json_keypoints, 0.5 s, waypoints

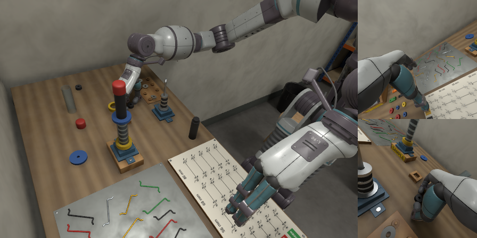R 589 -458 -1, -3 6 -100, 92 40 0, 19, tips 24 31 133, 25 86 135, 9 54 93. L 584 143 256, 0 0 -100, -100 0 0, 119, tips 21 13 152, 30 -130 154, 6 -130 154. Base. Camera 874 216 644, -46 -56 -69, -83 55 11
{"right": {"points": [591.6, -465.1, 118.8, 570.8, -465.3, -1.0, 606.3, -449.7, -0.9], "thumb": [24.0, 30.8, 133.5], "index": [25.4, 85.6, 135.1], "middle": [8.5, 54.4, 92.8]}, "left": {"points": [583.5, 143.2, 375.7, 514.0, 143.2, 255.7, 653.0, 143.2, 255.8], "thumb": [21.3, 13.5, 151.9], "index": [30.0, -129.6, 153.6], "middle": [5.8, -130.1, 154.5]}, "base": [0.0, 0.0, 0.000]}

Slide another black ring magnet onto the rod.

{"right": {"points": [591.7, -464.9, 117.8, 574.1, -463.8, -2.0, 602.8, -451.2, -1.9], "thumb": [24.0, 35.8, 133.5], "index": [25.6, 78.9, 135.8], "middle": [8.5, 54.4, 92.9]}, "left": {"points": [583.9, 143.3, 375.7, 514.5, 143.3, 255.7, 653.5, 143.3, 255.7]}, "base": [0.0, 0.3, 0.000]}
